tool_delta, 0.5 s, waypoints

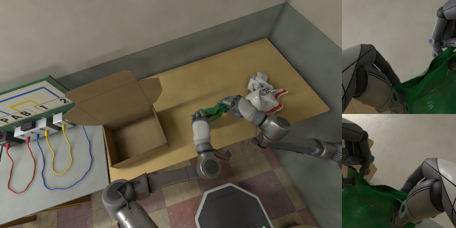R 143 639 325, -66 58 47, -44 -81 39, 0, tips 19 44 122, 20 59 124, 7 48 68, -11 47 60. L 51 639 287, -6 58 81, 13 81 -57, 0, tips 18 -40 122, 20 -56 124, 7 -48 68, -11 -46 60. Base. Camera 1693, -11 90 42, 99 12 0

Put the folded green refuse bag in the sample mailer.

R573637549509518492500t505532482i506470477m500500500r500500500 L373401476493494491500t504467483i507530477m500500500r500500500
